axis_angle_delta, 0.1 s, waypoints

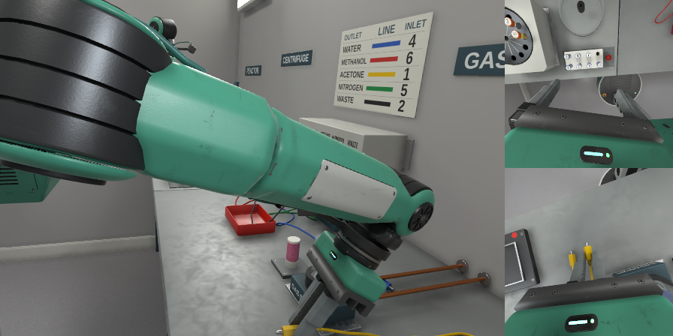R 513 -490 46, -50 7 -87, 14 99 0, 14. L 403 396 309, 10 -2 -99, -25 -97 -1, 110. Base. Camera 315 -828 360, 31 92 -25, 95 -30 6

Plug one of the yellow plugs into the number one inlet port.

right position: -1.5 0.1 2.7; rotation: 0.06 -0.17 0.98 0.9; gripper: 0.0
left position: -0.1 0.1 0.0; rotation: -0.46 0.82 -0.35 0.1
base: 0.0 0.0 0.0
